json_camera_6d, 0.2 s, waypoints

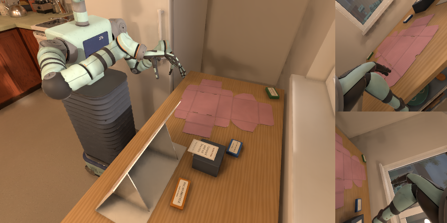R -1 -173 803, 51 82 26, 85 -51 -8, 81, tips 13 -10 103, 18 89 104, 3 90 105. L 60 -245 1277, 2 77 63, -90 -26 34, 81, tips 13 10 103, 18 -89 104, 3 -89 105. Base. Camera 1497, -2 -77 -63
{"right": {"position": [-0.001, -0.173, 0.803], "rotation": [-0.071, -0.267, 0.961, 0.855, -0.513, -0.080], "gripper": 0.081, "thumb": [0.013, -0.010, 0.103], "index": [0.018, 0.089, 0.104], "middle": [0.003, 0.090, 0.105]}, "left": {"position": [0.060, -0.245, 1.277], "rotation": [-0.428, 0.577, -0.695, -0.903, -0.260, 0.341], "gripper": 0.081, "thumb": [0.013, 0.010, 0.103], "index": [0.018, -0.089, 0.104], "middle": [0.003, -0.089, 0.105]}, "base": [0.000, 0.000, 0.000]}

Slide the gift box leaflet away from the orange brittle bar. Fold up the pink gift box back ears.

{"right": {"position": [-0.041, -0.138, 0.793], "rotation": [0.118, -0.484, 0.867, 0.950, -0.199, -0.240], "gripper": 0.081, "thumb": [0.013, -0.010, 0.103], "index": [0.018, 0.089, 0.104], "middle": [0.003, 0.090, 0.105]}, "left": {"position": [0.060, -0.245, 1.277], "rotation": [-0.428, 0.578, -0.695, -0.904, -0.259, 0.341], "gripper": 0.081, "thumb": [0.013, 0.010, 0.103], "index": [0.018, -0.089, 0.104], "middle": [0.003, -0.089, 0.105]}, "base": [0.000, 0.000, 0.000]}
